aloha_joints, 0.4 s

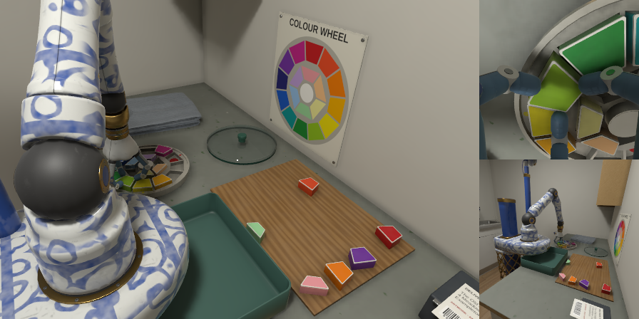R joints -65 41 5 117 -9 23 40, 197 371 34, -1 -2 -100, 79 61 -2, 39, tips 0 -27 132, 24 14 133, -24 14 133. Torso joints 583. Base. Camera 71 -413 614, 45 69 -56, 85 -53 3
[-1.136, 0.718, 0.093, 2.050, -0.150, 0.406, 0.691, 0.28, 0.000, -0.027, 0.132, 0.024, 0.014, 0.133, -0.024, 0.014, 0.133, 0.583, 0.000, 0.000, 0.000]

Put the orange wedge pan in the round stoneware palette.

[-1.090, 0.636, 0.100, 2.108, -0.139, 0.429, 0.670, 0.33, 0.000, -0.032, 0.132, 0.028, 0.016, 0.133, -0.027, 0.016, 0.133, 0.583, 0.000, 0.000, 0.000]
